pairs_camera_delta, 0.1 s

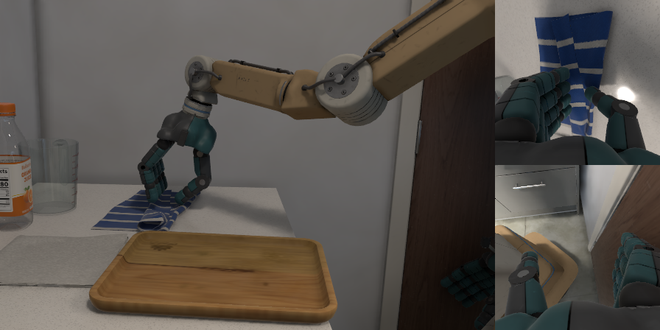R 594 372 1351, -68 71 19, 9 -18 98, 156, tips 0 -96 181, 43 93 184, 14 93 184, -14 93 184, -43 93 184. L -170 54 1113, -33 91 26, 94 34 1, 27, tips 0 28 180, 43 -25 184, 14 -25 184, -14 -25 184, -43 -25 184. Camera 1245, 3 -98 -21

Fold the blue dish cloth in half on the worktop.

R: position x=+0 y=+0 z=+0 rotation rx=+0.0 ry=+0.0 rz=+0.1 | L: position x=+0 y=+5 z=+1 rotation rx=+0.0 ry=+0.0 rz=+0.1 thumb thumb_x=+0 thumb_y=+1 thumb_z=+0 index index_x=+0 index_y=+0 index_z=+0 middle middle_x=+0 middle_y=+0 middle_z=+0 ring ring_x=+0 ring_y=+0 ring_z=+0 little little_x=+0 little_y=+0 little_z=+0
